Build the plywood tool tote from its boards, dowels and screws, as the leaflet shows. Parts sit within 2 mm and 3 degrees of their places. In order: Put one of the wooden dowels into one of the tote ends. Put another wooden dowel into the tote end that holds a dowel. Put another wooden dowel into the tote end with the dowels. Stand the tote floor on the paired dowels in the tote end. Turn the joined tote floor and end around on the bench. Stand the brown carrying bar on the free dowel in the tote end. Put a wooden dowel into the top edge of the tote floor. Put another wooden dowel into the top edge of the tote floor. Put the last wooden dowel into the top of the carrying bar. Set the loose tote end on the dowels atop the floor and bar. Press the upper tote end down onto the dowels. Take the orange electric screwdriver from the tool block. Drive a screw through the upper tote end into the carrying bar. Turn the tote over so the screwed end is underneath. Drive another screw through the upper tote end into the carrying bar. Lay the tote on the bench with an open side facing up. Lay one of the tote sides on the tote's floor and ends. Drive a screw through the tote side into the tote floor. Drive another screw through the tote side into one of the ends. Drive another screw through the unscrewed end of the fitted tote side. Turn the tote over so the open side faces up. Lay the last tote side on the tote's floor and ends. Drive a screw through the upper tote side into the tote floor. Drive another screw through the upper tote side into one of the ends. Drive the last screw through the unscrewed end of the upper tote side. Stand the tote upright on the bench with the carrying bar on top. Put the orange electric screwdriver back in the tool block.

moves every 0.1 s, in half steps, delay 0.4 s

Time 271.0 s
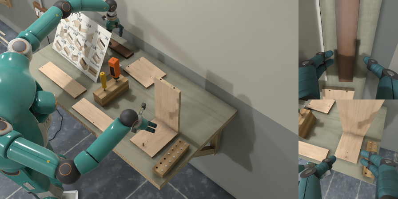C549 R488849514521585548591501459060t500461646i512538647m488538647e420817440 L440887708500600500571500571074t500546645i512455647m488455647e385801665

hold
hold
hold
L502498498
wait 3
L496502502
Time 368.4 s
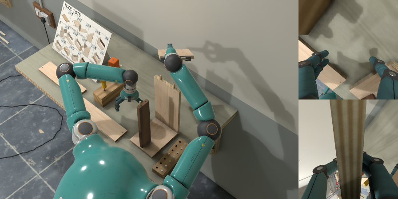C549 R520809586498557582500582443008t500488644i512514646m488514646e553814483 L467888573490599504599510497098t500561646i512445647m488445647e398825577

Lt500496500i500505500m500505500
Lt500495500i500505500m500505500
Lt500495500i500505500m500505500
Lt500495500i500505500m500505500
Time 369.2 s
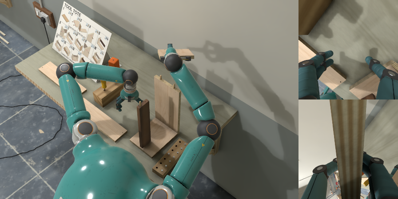C549 R520809586498557582500582443008t500488644i512514646m488514646e553814483 L467888573490599504599510497077t500551646i512457646m488456646e398825577

R496444496e490446490 L500452500t500496500i500505500m500505500e498476500
R498450496e488450492 L498450500502500500500t500496500i500505500m500505500e498476500
R498444498i500470484e486446492 L500448500t500495500i500505500m500505500e498470498
R498450498502500498500e488446490 L500452500t500495500i500505500m500505500e498464498
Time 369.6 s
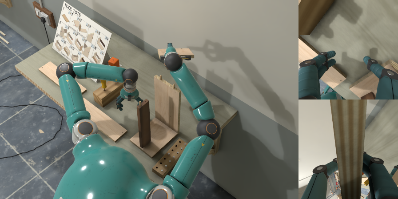C549 R520805586498557582500582443008t500488644i512514646m488514646e551809482 L467884573490599504599510497066t500546646i512463647m488462646e398823577

R498458498e490452488 L500460500500500498500t500495500i500505500m500505500e498464496
R500462496e490456490 L500462498t500495500i500505500m500505500e498470496
R498466498e490462492 L500466498t500495500i500505500m500505500e500474496
R498458498e486452490 L500460500502500500500t500495500i500505500m500505500e500468496
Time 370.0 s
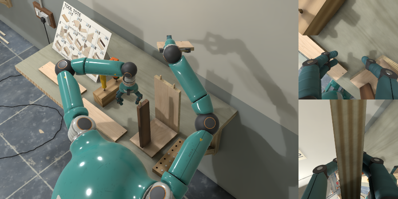C549 R519793585498556583501583444008t500488644i512514646m488513646e549798480 L467873574491599505600509497055t500541646i512468647m488468647e398817577

R498458498502500498500e484454486 L500462500t500494500i500505500m500505500e500468492
R500462498e482456486 L498464498t500494500i500505500m500505500e500468492
R498458498e476450485 L500460500t500494500i500505500m500505500e498466488
R500462500e470450483 L500462500t500494500i500505500m500505500e500468486
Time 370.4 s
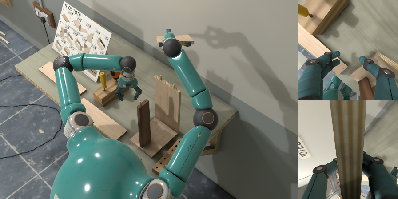C549 R518785585499556583501583444008t500488644i512514646m488513646e546788478 L467864573492600505600508497044t500535646i512474647m488473647e397810575

R502468502498500500500e464452481 L500466500t500494500i500505500m500505500e502472484
R504484506498500502500e460462483 L500480500498500502500t500494500i500505500m500505500e504480482
R510504510498500502500e468482491 L500498500496500504500t500494500i500505500m500505500e508496488
R508512510498500502500 L502506500t500494500i500505500m500505500e506508496
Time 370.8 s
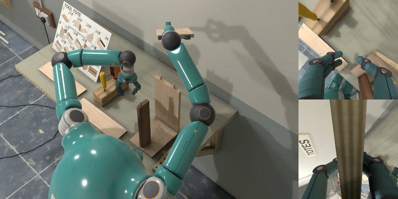C549 R518775584499555583502583445008t500488644i512514646m488513646e541778474 L467856573492600505600508497031t500528646i512480647m488479647e397803573

R508518506 L500512500498500502500t500494500i500505500m500505500
Lt500494500i500505500m500505500
L500488500t500494500i500505500m500505500
R496488494 Lt500494500i500505500m500505500
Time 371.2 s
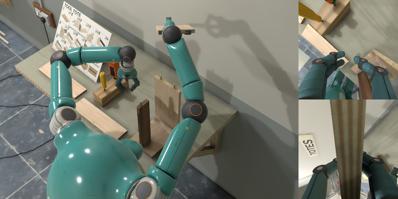C549 R519772585499556583501583444008t500488644i512514646m488513646e534773472 L466852573490599503599510497018t500520646i512485647m488485647e398801570

Lt500494500i500505500m500505500
Lt500494500i500504500m500505500 B499499501
R500496500500500500500 Lt500498499i500502499m500501499 B495495506
Lt500492496i500507497m500506497 B490488513
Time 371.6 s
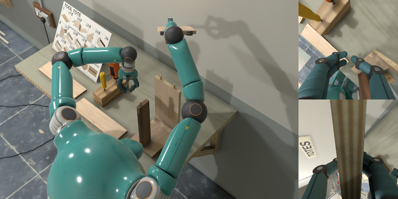C549 R520774586498557582500582443008t500488644i512514646m488513646e535774473 L466853573490599503599510497003t500512646i512492647m488491647e398802571

Lt500485492i500512494m500512494 B484480521
Lt500479488i500517492m500517492 B478474527
Rt500530481i500469483 Lt500485492i500512494m500512495 B475470532
Lt500493497i500506498m500506498 B473467536
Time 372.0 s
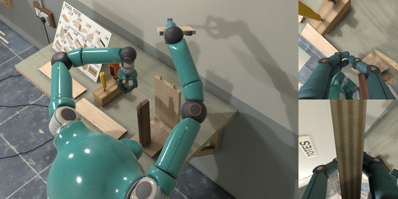C549 R519775586497558582501582442008t500488644i512514646m488513646e535774471 L465854572490599503599511498000t500507645i512496646m488495646e396802567

Lt500499500i500501500m500500501 B472465538
Lt500501500i500499500m500499500 B472465537
Li500499500m500499500 B473467535
B476472531
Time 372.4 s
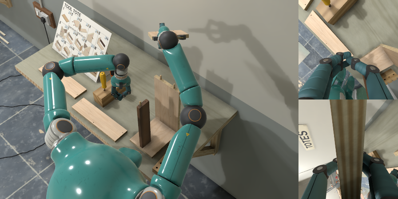C549 R508774575490557581506582443008t500488644i512514646m488513646e534774463 L456853558490599502599510507000t500503644i512499645m488499645e387802545

Lm500501500 B480477526
Li500501500m500501500 B485483519
B492490511
hold
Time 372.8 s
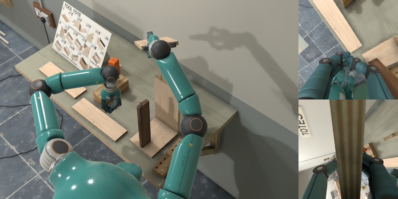C549 R496774561481557580512582444008t500488644i512514646m488513646e534774454 L447853539489599501598510518000t500505644i512497646m488497646e380802520

hold
hold
hold
Lt500498500
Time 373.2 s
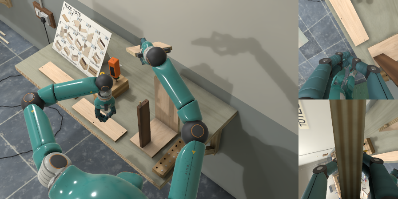C549 R491774555477557579515582445008t500488644i512514646m488513646e534774450 L443853530489599501597510523000t500506644i512497646m488497646e377802510

hold
Li500501500m500501500
Li500502499
Li500501499
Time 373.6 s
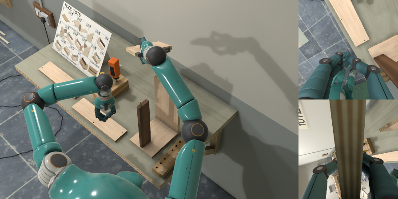C549 R491774556478557579515582445008t500488644i512514646m488513646e534774451 L443853531489599500597510522000t500506644i512497646m488497646e377802511

hold
R500498498
L500500500
hold
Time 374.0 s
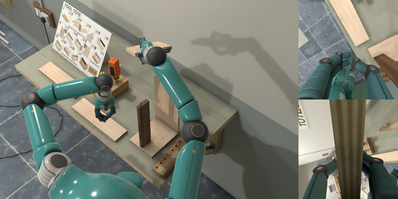C549 R491774556477557579515582445008t500488644i512514646m488513646e534774450 L443853531489599500597510522000t500505645i512497646m488497646e377802511

hold
hold
hold
hold
hold
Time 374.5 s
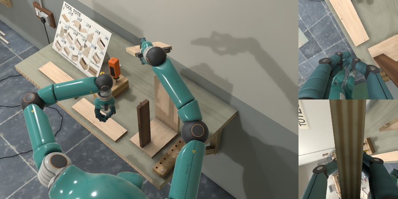C549 R491774556477557579515582445008t500488644i512514646m488513646e534774450 L443853531489599501597510522000t500505645i512497646m488497646e377802511

R500498498502500494500 L502498500500502498500
R498498498502502486500 L504498502502506498500
R494496496503502472500 L504496504504510496500
R490494494505502460500 L508492504504514492500
R486494490507504448500 L512488506506520488500
R486496490509504440500 L516488508506524486500
R488496490509504438500 L516486510508528484500
R488498492507504438500 L520484512510532482500
